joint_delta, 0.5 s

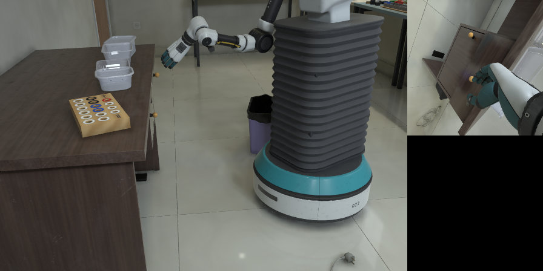R joints 21 10 95 -22 -75 -48, 516 -420 697, -2 -84 -54, 83 29 -48, 36, tips 16 24 124, 21 73 125, 4 76 124, -12 77 122, -27 79 109. Torso joints 208. Base. Camera 1290 1174 1141, -45 -78 -42, -86 51 -3

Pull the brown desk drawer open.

R391549488558697004507t500494501i500503501m500500501r500500500l500500500 B500500500
